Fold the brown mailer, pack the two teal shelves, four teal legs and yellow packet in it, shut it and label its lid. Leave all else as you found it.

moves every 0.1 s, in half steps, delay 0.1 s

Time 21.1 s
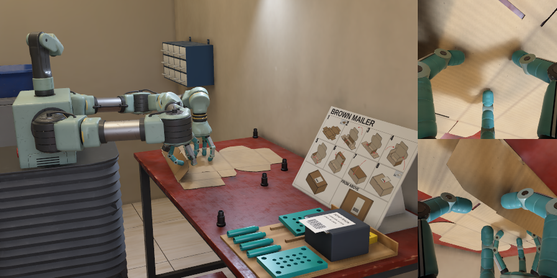C516 R479641679527594520445498583043t500470634i529513634m476514632e472585599 L487651722501600500524500597072t500545646i538480645m460478645e425600753

R501512546457386474500i501506501
R497516541456386477500m498501501 Lt500503501i503496502m499498501
R494522536458390480500i496505502
R496522528466408485500i494504503
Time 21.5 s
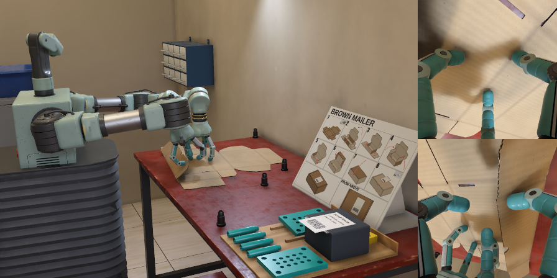C516 R478642685528595515409521537054t500467634i535516633m471516635e471579607 L487650722501600500524500597072t500545646i538481645m460478645e425600753

R498522520478432490500i491503503
R501520513489460493500i489500504
Ri488496503m499505501
Ri487494503m499508502 Li504496502
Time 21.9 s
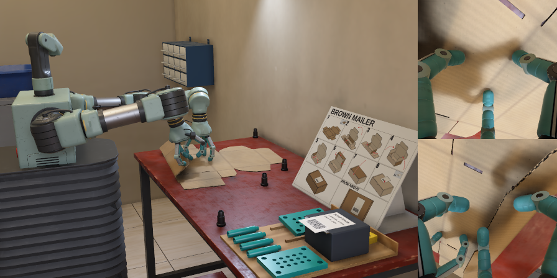C516 R477643688528595511405529491056t500466634i535524633m470509633e469574613 L487650722501600500524499597072t500545646i538481645m460479645e425600753

Ri486493502m499510502
Ri486492502m499512502
Ri485491502m499513503
R495514503501492502500i485490501m498514502
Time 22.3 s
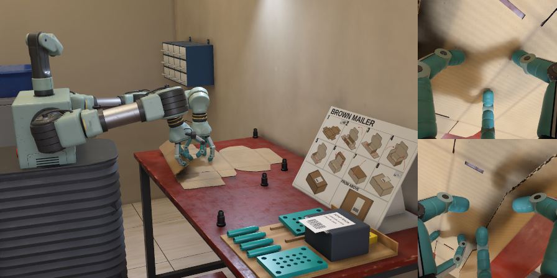C516 R477643688529595510405530489054t500466634i532525635m470508633e469574614 L487650722501600500524499597072t500545646i538481645m460479645e425600753

R485510495496488505500i489488500m497514503
R472500484490482511500i492490500m498513502
R459490473487480517500m499506501
R452490458487480521500i499495501m501496500
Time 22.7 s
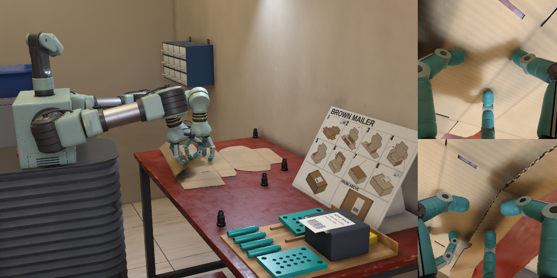C516 R474643687524597508405525481049t500466634i520514634m469525635e469573614 L487650722501600500524500597072t500545646i538480645m460478645e425600753

R453498444488486523500i504499501m501492499
R459510431490492522500i507501501
R470516425493498523500i509502501m501496500
R486520425493504520500t500500501i509503502m500499501
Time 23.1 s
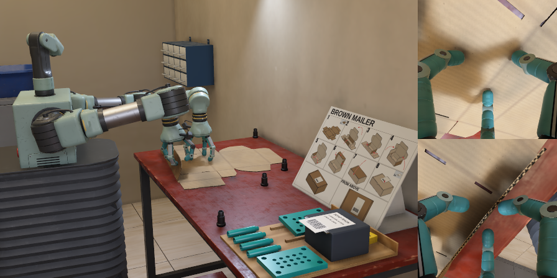C516 R465643678511599503405511472047t500466634i522512635m470518635e469572609 L487650722501600500524500597072t500544646i538480645m460478645e425600753

R501520430496504516500i508503501
R514512452495482512500i504504500
R520504474496454509500
R523494503498422504500t500499500
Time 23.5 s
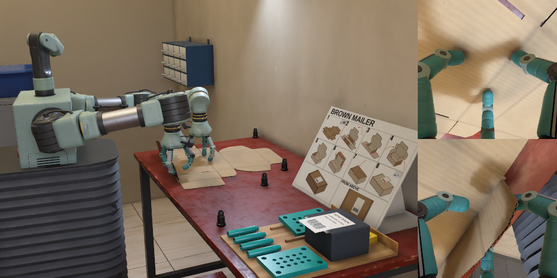C516 R466646666501600500407501464053t500466635i530517636m470518636e471575598 L487650722501600500524499597072t500544646i538480645m460478645e425600753

R522490522498404501500
R515488538500396500500
R510488548500396500500
R499488558500412500500i499499500
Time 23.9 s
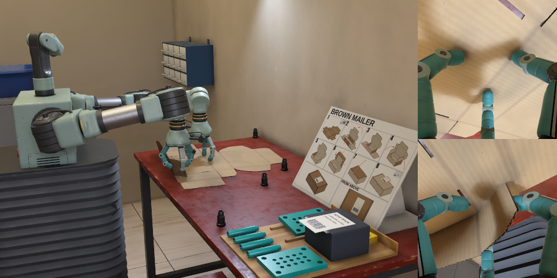C516 R469645671500600500441500419054t500465635i531518636m470518636e470571602 L487650722501600500524500597072t500544646i538480645m460478645e425600753

R493488567500434500500
R485488574500472500500m499497499
R481488578502506499500m499495499
R478490573502548499500i499499499m499492499
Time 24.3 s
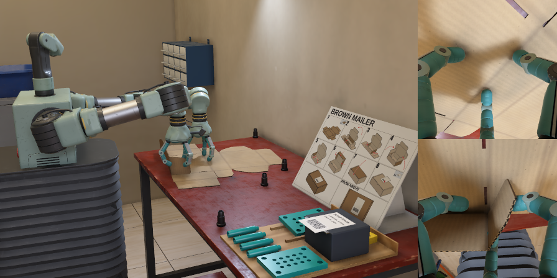C516 R467643681499600499464499407057t500465635i530518636m471528637e468570613 L487650722501600501524499597074t500547646i542484644m464477645e425600753

R477492567502576499500i499498499m500488498
R482492552502586499500m500483497
R486492539502578499500m500478496
R495484524502554499500i501500500m501476496
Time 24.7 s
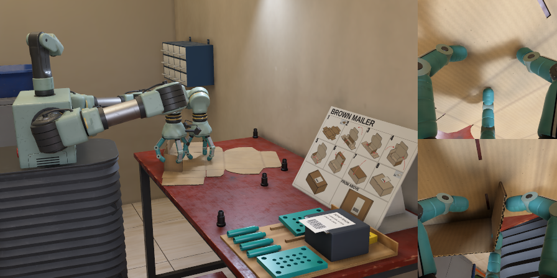C516 R463643689499600499433499426059t500465635i529516635m471534637e467571620 L487651723501600501524499597073t500551647i540487644m464481645e425600753

R501472513i500501500m501474495
R509450507502514499500m500473495
R514434504502514499500t500501499i499500499m498477496
R530438496506538499500t500502501i497498499m500484499
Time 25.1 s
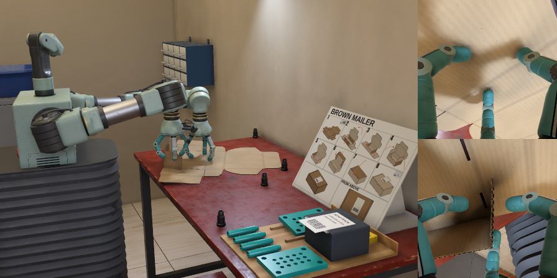C516 R462638690500600499422500437056t500465635i529517635m473528637e466568621 L487650723500600501524499597074t500551647i537491642m460478646e425599753

R548456488509566499500t500505499i493496497m504485497
R563482472510592501500t500509498i489493495m513488495
R566494466511602503500t500509496i489494494m513493494
R567498463514604504500t500498499i503502500m498502498 Lt500498500
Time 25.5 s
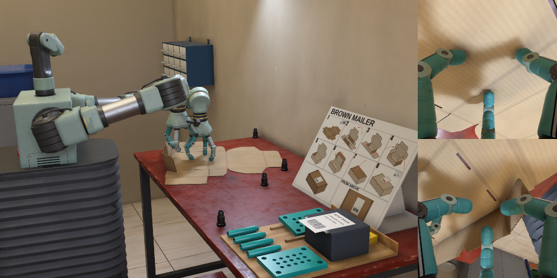C516 R470633688501600504405502470036t500472634i521512631m478512633e467567617 L488650723501600500524499597077t500550647i537482645m457478645e425600753

R568498465514604504500t500496500i506504502m495504500
R568498465513604506500t500496500
R566498466514604508500t500501500i502501501m498501501
R568498465515604510500
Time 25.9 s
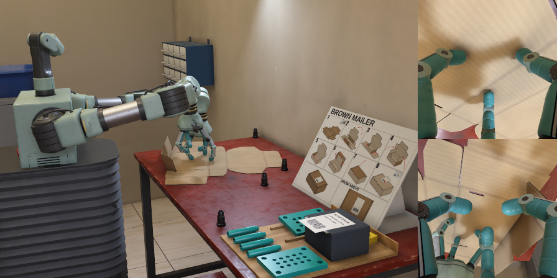C516 R483632681503599511407498538042t500470633i525515632m475515632e470571605 L488651723501600500524499597077t500550646i537482644m457478645e425600754

R566500466515602510500t500501500i499499500m501499500
R569504467513596511500t500503500
R570512468512588512500t500505498i496498498m504498498
R575532470509570511500t500502499i498499499m502499499
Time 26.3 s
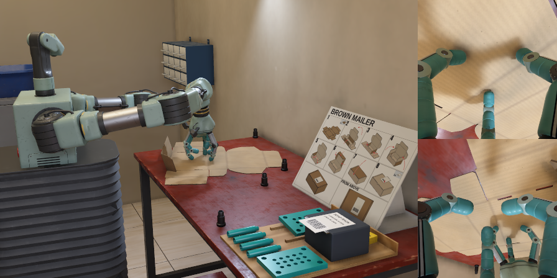C516 R493633676505598517439490578040t500473633i524514632m476514632e471575600 L488651723501600500524499597077t500550646i537482644m457478645e425600754

R577552473503552510500t500504498i494497497m506497497
R578568475500534507500t500499500i499500500m501499500
R573572478496524505500t500503499i495497498m505497498
R558560484497516502500t500499501i501500502m499500502
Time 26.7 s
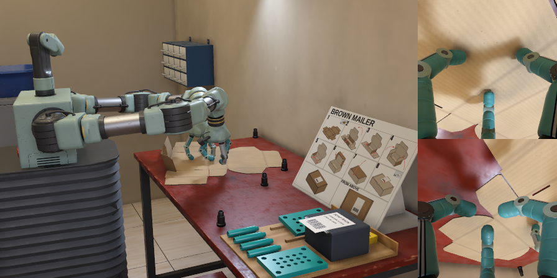C516 R508643671504598517467485593031t500476631i520512630m480512631e472584599 L488651723501600500524499597077t500550646i537482644m457478645e425600754

R540542488498510501500t500503499i496497499m504497499
R522520494t500500501i500500501m500500501
R510508497499502498500t500499501i502501501m498501501
Ri503502502m497502502
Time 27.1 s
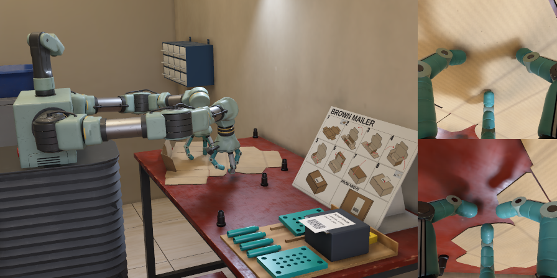C516 R513649670504599516472486595027t500477631i518510631m482510631e472587601 L488651723501600500524499597077t500550646i537482644m457478645e425600754

Rt500499501
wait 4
R498500501
hold
hold
R498486501 L491524496
R497470499 L490518494
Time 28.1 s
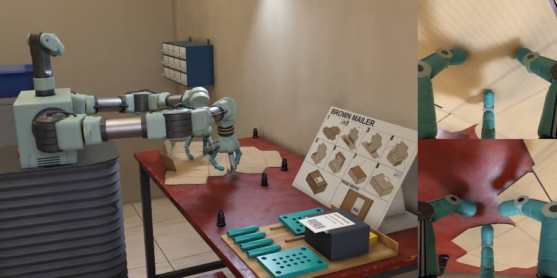C516 R513649670505599516472486595032t500476633i521512632m479512633e472587602 L488651723501600500524499597077t500550646i537482644m457478645e425600754

R496440500 L491516489499494503500
R492416498500498500500i501500500 L492514482499488503500
R479408496499486498500 L490514476499484503500
R465418492496470498500t500498500i502501500m498501500 L491514468499482503500
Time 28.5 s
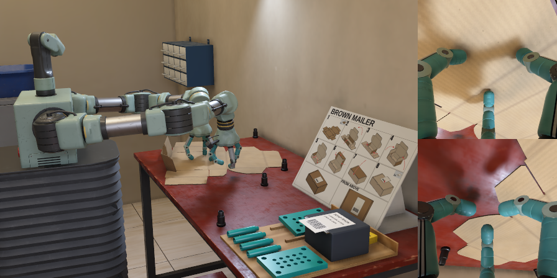C516 R512639670505599516471486595033t500476633i521512632m479512633e471579601 L488650722501600500520500598076t500550646i538483645m458479645e425600753

R447448489492444495500 L492514467499482503500
R433472488490422492500t500497500i503502500m497502500 L494514466499480503500
R420492487489406490500 L495514468501480502500
R414498488489398490500t500497500i503502500m497502500 L495514468500480500500
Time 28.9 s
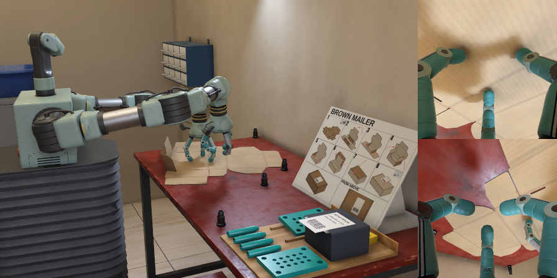C516 R505631669504599513447491584037t500474633i523513632m477513633e471574598 L487650718500600500511500599075t500550646i539483645m460480645e426601752

R413498486489398493500 L495514468500482500500
R411498487487398494500t500497500i502502500m497502500 L494514471498482501500
R413500486488398495500m498501500 L495514475498486501500
R413500486488396495500t500497501i503501501m497501501 L496514481500488500500
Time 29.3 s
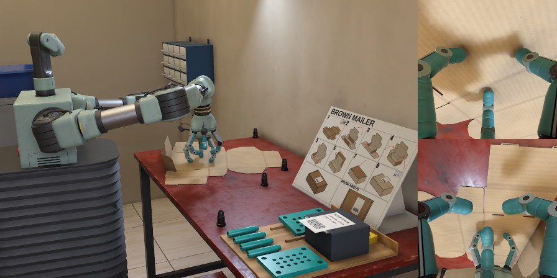C516 R489630667503600508405500532044t500470633i526515632m474515633e470569593 L487650713500600500498500600075t500550647i539483645m461479646e427602749

R413500486491396496500i502501501m498501501 L495514487
R413498486492398498500t500497502i503501502m497502502
R416498487491402501500i502501502m498501502
R423498487491408501500i502501502
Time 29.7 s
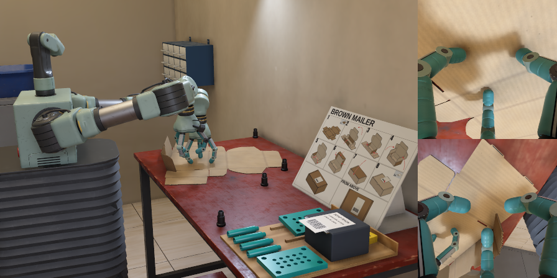C516 R476631665502600504402503479049t500468634i528516634m472516634e469566592 L487650712501600500495500600075t500550647i539484645m461479646e428602749

R439498492494426501500 L496514493
R456500493497448502500m500500501
R476500495497472502500
R489498497498488501500
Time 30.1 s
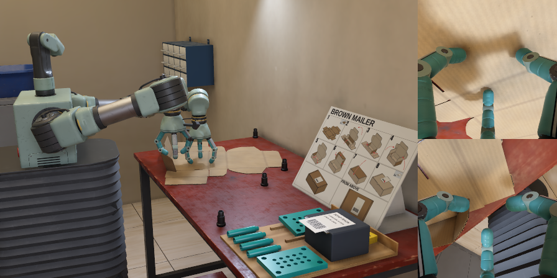C516 R464631663500600501424501435053t500466635i530517635m470517636e468562593 L487650712501600500495500600075t500550647i539484645m461479646e428602749

Rt500499501
hold
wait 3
R501500497
hold
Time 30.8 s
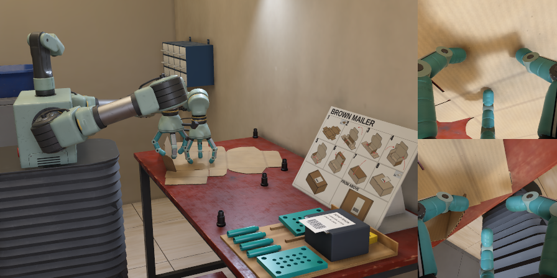C516 R463631663500600500426500433053t500465636i530517635m470517636e468562593 L487650712501600500495500600075t500550647i539484645m461479646e428602749

hold
L496500493
L496486493
L496474493
L498462497500500500500t500501500i503496501m498498501
R496496498 L497468499t500501500
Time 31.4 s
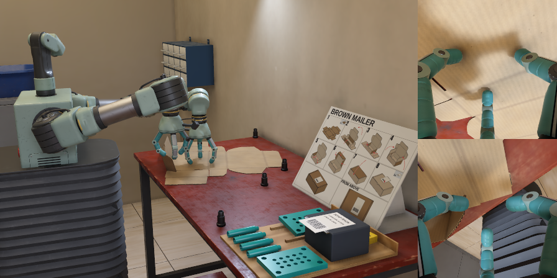C516 R464631663500600500426500433053t500465636i530517635m470517636e468562593 L487649711500600500495500600078t500548647i541478647m460477646e428601749

L497480499i501499500
hold
hold
hold
hold
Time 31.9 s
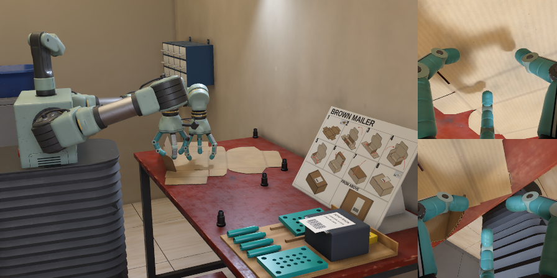C516 R463631662500600500426500433053t500465636i530517635m470517636e468562593 L487645711500600500495500600081t500549647i542476647m458476647e428598749

L497498499
L497498502
hold
hold
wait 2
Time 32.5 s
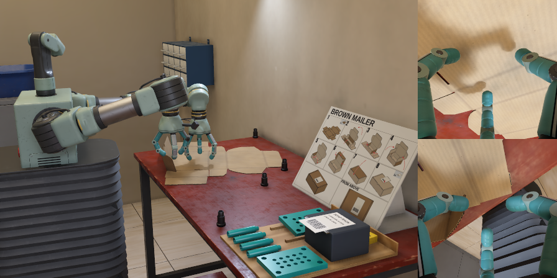C516 R463631663500600500426500433053t500465636i530517635m470517636e468562593 L487646712500600500495500600081t500549647i542476647m458476647e428598749

B500504497
B499514489
B498528477
B497542465
B496554456
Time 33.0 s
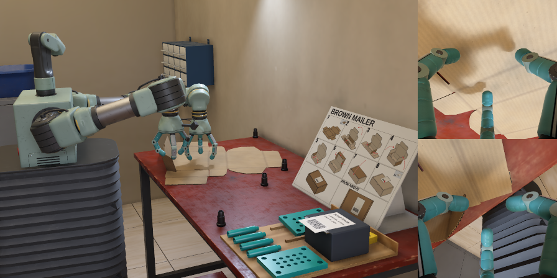C516 R462631664500600500423500436053t500465636i530517635m470517636e462562596 L487645712500600500499499600081t500549647i542476647m458476647e430599754

B496561451
B496564449
B496562450
B497555454
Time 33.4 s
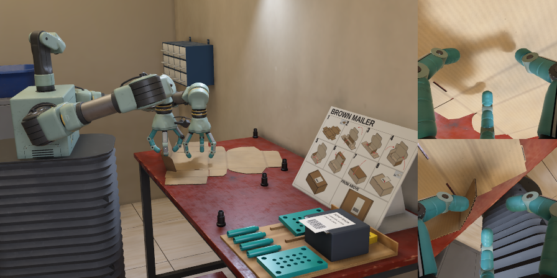C516 R456630673500600500416500446053t500465636i530517635m470517636e450562603 L487645718500600500511500599081t500549647i542476647m458476647e435599763

B497545462
B498532473
B498517486
hold
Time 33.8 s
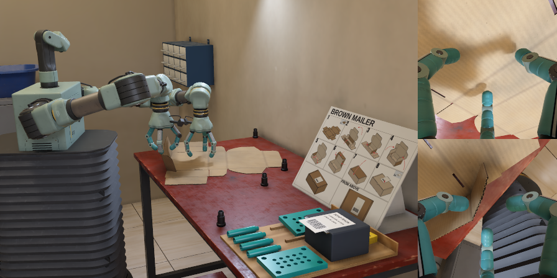C516 R453631680500600500411500455053t500465636i530517635m470517636e438562611 L488646721500600500522500598081t500549647i542476647m458476647e442598772

hold
hold
hold
hold
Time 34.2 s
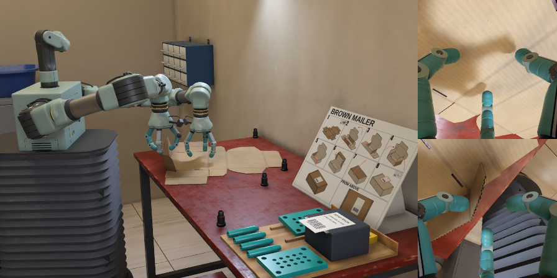C516 R453631679500600500410500456053t500465636i530517635m470517636e438562611 L488645720500600500522500597081t500549647i542476647m458476647e442598772

hold
hold
hold
L502502520500518500500
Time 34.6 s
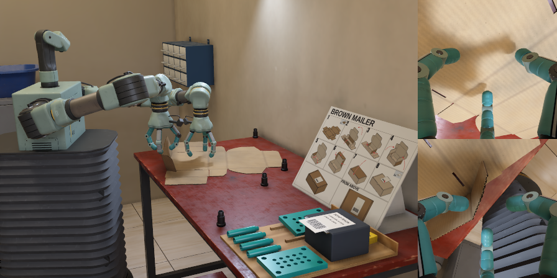C516 R452631680500600500410500456053t500465636i530517635m470517636e438562612 L488646721500600500522500598081t500549647i542476647m458476647e442598773

L507510540500536500500
R499506503 L512520556500548500500
R499514505 L511526554500548500500
R499532510500502500500 L508532537500532500500
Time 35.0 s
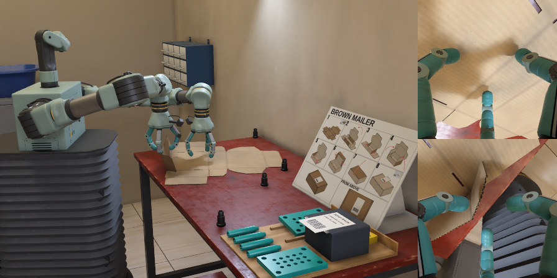C516 R453631680500600500410500456053t500465636i530517635m470517636e438563612 L490648727500600500541500591081t500549647i542476647m458476647e441598777

R501546513 L504532519
R501558518 L499526503
R508560521500496500500 L498528501
R524546525500470500500 L499528503503500501500t500499500
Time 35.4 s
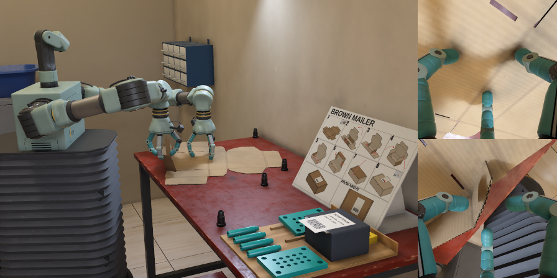C516 R453638682500600500410500457053t500465636i530517635m470517636e440567614 L491650730500600499550501586082t500549647i543475646m458476646e440599779

R542528531500444500500
R543508542500426500500 L498528504
R536496553500426500500
R522490557502444499500 Li499502502
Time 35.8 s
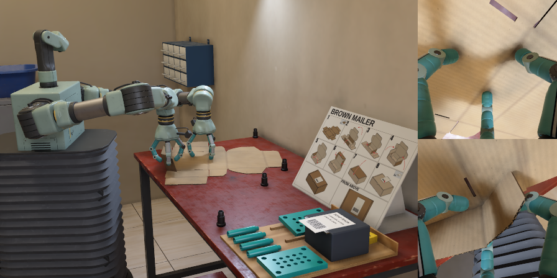C516 R458644688500600500427499431054t500465636i530518636m470518636e443570623 L491650730500600499550501587082t500549646i543474646m458475646e440599779

R513488553502466499500
R505492536500484500500i499499500 Lm500501501
R502494520m501498499 Lt500499501i499503502
hold
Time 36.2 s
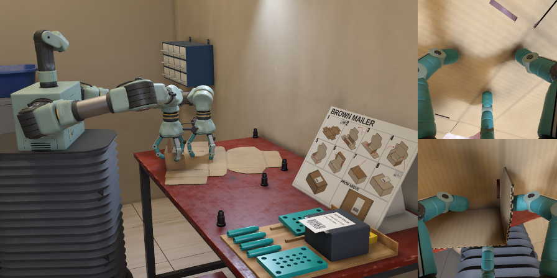C516 R460643696500600500443500417056t500465636i531518636m469519637e443569630 L491650730500600499550501586082t500549646i543475646m458475646e440599778

Ri498498499m502497498
Ri497498499
R500498504500502500500 Li499503502
R501496518500510500500i497498499m502497499 Li499504502
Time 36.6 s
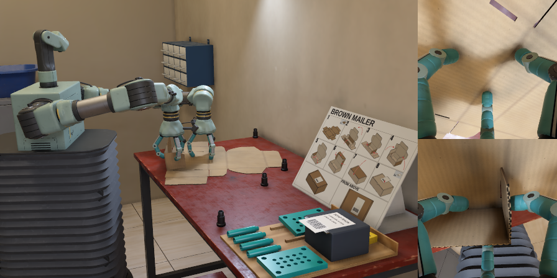C516 R461643696500600500444500417055t500465636i531518636m469519636e443569630 L491650730500600500550500586082t500549647i543475646m458475646e440599778

R500496535500524500500m502496499
R497496550500554500500m503496499 Lm500501501
R494498557500578500500 Li498504502
R492498549500586500500
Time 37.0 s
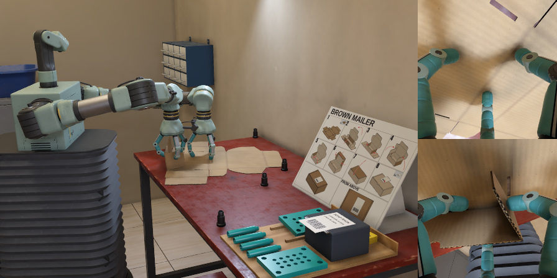C516 R460642700500600500434500425054t500465636i530518636m469518636e444570634 L491650730499600500550501586082t500549647i542475647m458476646e440599778

R491498533500576500500
R493490516500550500500i497499499 Lm500501501
R497478506i497499499m501497499
R500456500500508500500 Lt500498499
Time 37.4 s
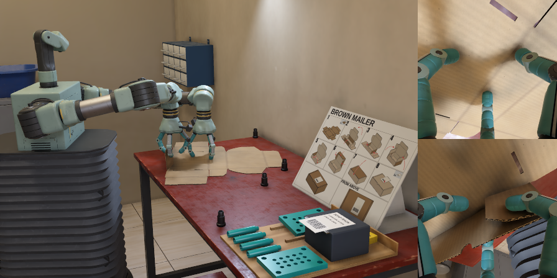C516 R459642707500600500408500461052t500465636i530516636m471517635e444571639 L491650730499600499550501586082t500549647i542475647m458476647e440599778

R503440494500508500500t500501499i499501499m500498499 Li498505501
R518446480503532498500
R532466467506562499500t500502497i499501498m499500500 Lt500499500
R547486454510586497500t500502499i498499499m503499499
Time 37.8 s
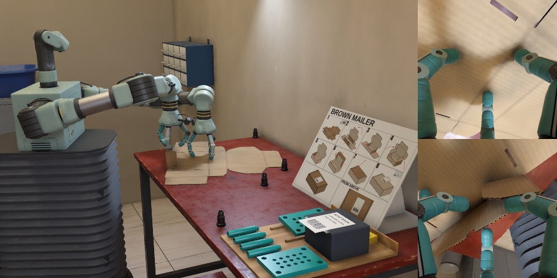C516 R460634706500600500405500468051t500466635i528516635m471516635e443566638 L491650730499600499550502586081t500548646i542475647m458476647e440599778

R552494451511598498500t500505498i494496497m507497497 Li499505501m500500501
R556498449513602499500t500501500i500499499m501500499
R556498449514604501500t500504498i495497497m505497497 Lt500500501
R556500449515604503500t500500499i501501500m499501499
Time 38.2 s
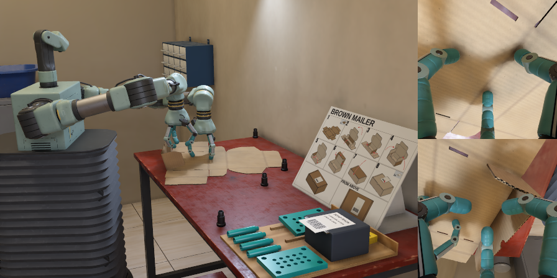C516 R469632697504600507404502529043t500469633i525514632m474515633e443569626 L491650730499600499550502586081t500548646i542475647m458476647e440599778

R554500450515602503500t500499500i497499499m504498498
R554500450515602505500t500502500i494497498m507496497
R554500450516602507500i500500501m501499501 Lt500501500m500499501
R557504448517598509500t500503500
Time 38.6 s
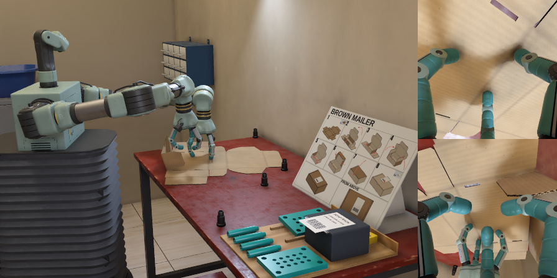C516 R479632689507599512438495578036t500471632i521512631m479512631e442574618 L491650730500600499550501587081t500548647i542476647m458476647e440599778

R558512449517590509500t500503499i499499500m501500500
R564532451511570507500t500504499i495497498m505497498
R566552454506550506500t500501500i499499500m501499500
R568568458500534504500t500503499i497498499m504498499
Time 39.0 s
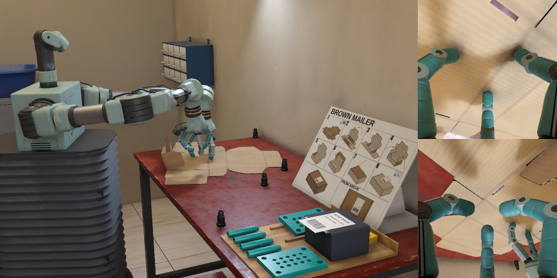C516 R488634681510598517480486597033t500474632i521512631m480512631e442578614 L491650730499600499550501587081t500548646i542476647m458476647e440599778

R565572460498524504500t500500501i500500501m500500501 Lt500501500
R553560469498516504500t500501501i501501501m498501501
R538542478498510504500 Lt500502501
R519522489i502501501 Lm500498501
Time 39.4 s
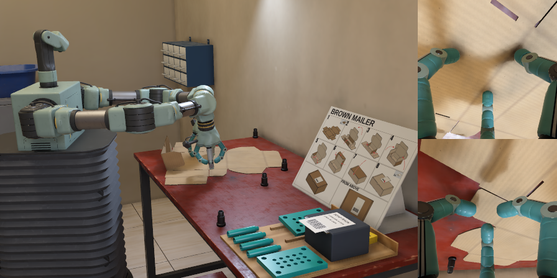C516 R499647673509599515499485599030t500476632i520511632m480511632e444586616 L491650730499600499550501587081t500548646i542476647m458476647e440599778

hold
Li498504500
hold
hold
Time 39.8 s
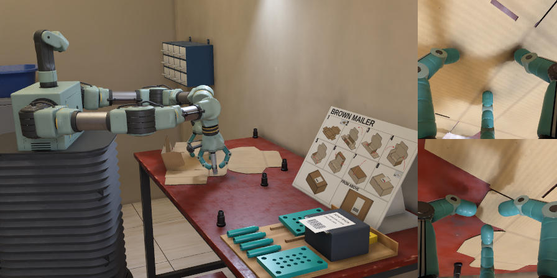C516 R501649672508599514500486599032t500476633i521512632m479512632e444587617 L491650730500600499550501587081t500548647i543476646m458476647e440599778

Lt500503500
hold
R502500503
Lm499498501
Li497504501
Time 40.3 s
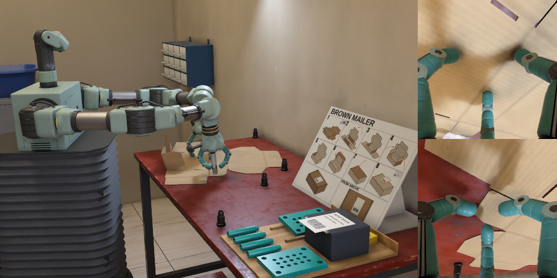C516 R501649672509599514500486599032t500476633i521512632m479512632e444587617 L491650730500600499550501587081t500548647i543476646m458476647e440599779

hold
Li497504502
Lt500504501
Lm499497501
R499504503
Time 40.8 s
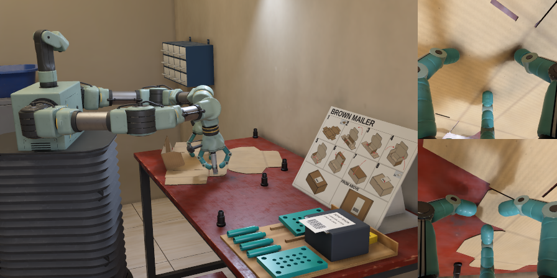C516 R501649672509599514500486599032t500476633i521512632m479512632e444587617 L491650730500600499550501587081t500548647i542476646m458476647e440599778

R499512503 Lt500504500
R500524504
R500534504
R502532503
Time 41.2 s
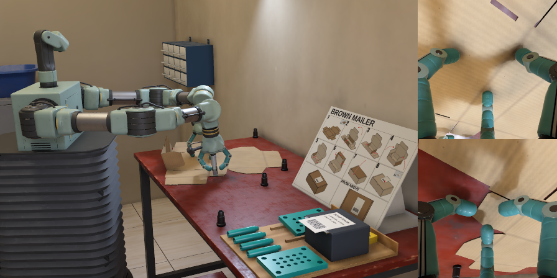C516 R501652673508599514500486599032t500476633i521512632m479512632e444589618 L491650730499600499550501587082t500550647i543476647m458476647e440599778

R501524502
R500514504
R500512507
R499512514t500499501
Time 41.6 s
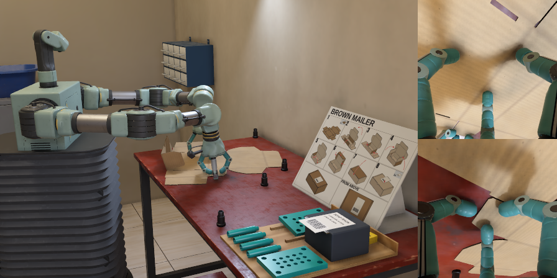C516 R501654673509599514500486599032t500477632i521512631m479512632e444591618 L491650730499600499550501586082t500550647i542476647m458476647e440599778

R499510519500500500500i500501502 Lt500501500m499496501
R499506522502500499500
R498498517504500500500t500498502i501502503
R499490510509498499500i502503503
